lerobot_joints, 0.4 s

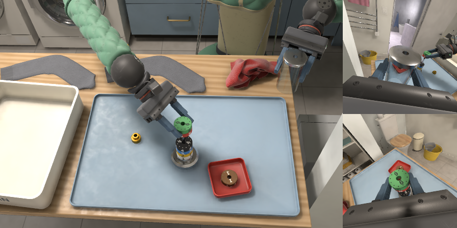R joints 93 24 -88 79 -60 45 -35, 934 134 180, 15 80 -57, 98 -19 0, 44. L joints 127 77 -119 136 29 -53 -101, 714 349 260, 96 -9 -26, -9 -100 0, 57. Torso joints 508. Camera 1428 386 1023, -50 -29 -82, -42 90 -6
{"right_j1.pos": 93.4, "right_j2.pos": 23.6, "right_j3.pos": -87.6, "right_j4.pos": 78.9, "right_j5.pos": -60.0, "right_j6.pos": 44.9, "right_j7.pos": -34.9, "right_grip.pos": 40, "left_j1.pos": 127.3, "left_j2.pos": 77.1, "left_j3.pos": -119.0, "left_j4.pos": 136.3, "left_j5.pos": 28.6, "left_j6.pos": -53.4, "left_j7.pos": -100.6, "left_grip.pos": 52, "t1.pos": 508.3}

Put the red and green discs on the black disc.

{"right_j1.pos": 92.5, "right_j2.pos": 23.8, "right_j3.pos": -87.7, "right_j4.pos": 79.2, "right_j5.pos": -60.4, "right_j6.pos": 44.4, "right_j7.pos": -35.2, "right_grip.pos": 31, "left_j1.pos": 127.4, "left_j2.pos": 77.1, "left_j3.pos": -119.0, "left_j4.pos": 136.3, "left_j5.pos": 28.7, "left_j6.pos": -53.4, "left_j7.pos": -100.6, "left_grip.pos": 43, "t1.pos": 508.3}
